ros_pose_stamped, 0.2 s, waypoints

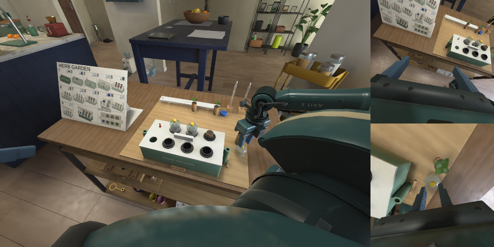R 250 -450 89, -1 0 -100, -19 -98 0, 30. L 429 149 319, 50 -51 -70, -71 -71 1, 110. Base. Head -35 44. Camera 97 -47 533, 59 -42 -69, -58 -82 0
right_pose: {position: {x: 0.2501, y: -0.4498, z: 0.0889}, orientation: {x: 0.995, y: -0.096, z: -0.004, w: 0.000}}
right_gripper: {position: 0.0297}
left_pose: {position: {x: 0.4288, y: 0.1489, z: 0.3192}, orientation: {x: 0.853, y: -0.352, z: 0.354, w: 0.150}}
left_gripper: {position: 0.1100}
base: {forward: 0.0000, left: 0.0000, turn_left: 0.000}
head: {pan: -0.613, tilt: 0.760}

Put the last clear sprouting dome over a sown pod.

right_pose: {position: {x: 0.2503, y: -0.4512, z: 0.0819}, orientation: {x: 0.995, y: -0.096, z: -0.004, w: 0.000}}
